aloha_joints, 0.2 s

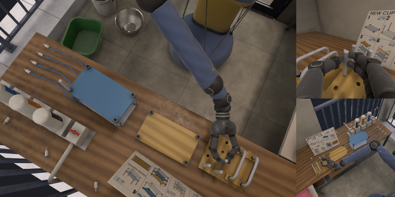R joints 99 -3 -125 84 -6 -47 -141, 968 370 106, 83 49 -28, 51 -86 0, 6, tips 0 -15 176, 15 13 178, -15 14 178. Torso joints 533. Base. Camera 1143 88 1112, -25 -14 -96, -48 88 0
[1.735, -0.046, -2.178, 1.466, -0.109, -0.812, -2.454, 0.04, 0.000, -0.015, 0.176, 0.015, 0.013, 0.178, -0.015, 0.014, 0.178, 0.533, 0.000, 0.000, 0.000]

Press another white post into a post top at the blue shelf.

[1.753, -0.029, -2.145, 1.484, -0.161, -0.800, -2.436, 0.00, 0.000, 0.015, 0.158, 0.015, -0.013, 0.165, -0.015, -0.013, 0.165, 0.533, 0.000, 0.000, 0.000]
